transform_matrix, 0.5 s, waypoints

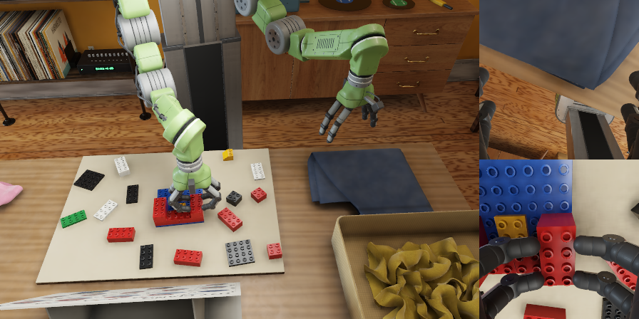R 517 -128 49, 4 0 -100, 14 99 0, 26, tips 18 -23 128, 18 20 128, -18 20 129, -18 -22 129. L 424 328 144, 0 0 -100, 20 -98 1, 126, tips 18 74 147, 18 -74 147, -18 -74 147, -18 74 147. Base. Camera 1139 -145 824, -69 15 -71, 24 97 -2
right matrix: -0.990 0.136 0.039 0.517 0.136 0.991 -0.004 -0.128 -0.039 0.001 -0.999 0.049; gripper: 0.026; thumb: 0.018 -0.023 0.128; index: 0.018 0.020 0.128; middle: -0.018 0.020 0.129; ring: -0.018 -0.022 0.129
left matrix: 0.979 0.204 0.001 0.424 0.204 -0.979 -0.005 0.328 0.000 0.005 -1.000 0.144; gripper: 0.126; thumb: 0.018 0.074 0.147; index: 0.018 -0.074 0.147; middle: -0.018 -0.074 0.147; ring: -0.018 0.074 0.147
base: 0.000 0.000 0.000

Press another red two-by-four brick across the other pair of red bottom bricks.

right matrix: -0.991 0.134 0.011 0.516 0.134 0.991 -0.002 -0.128 -0.011 -0.001 -1.000 0.048; gripper: 0.011; thumb: 0.018 -0.021 0.128; index: 0.018 0.017 0.128; middle: -0.018 0.018 0.129; ring: -0.018 -0.020 0.129
left matrix: 0.979 0.204 -0.001 0.427 0.204 -0.979 -0.004 0.327 -0.002 0.004 -1.000 0.143
base: 0.000 0.000 0.001
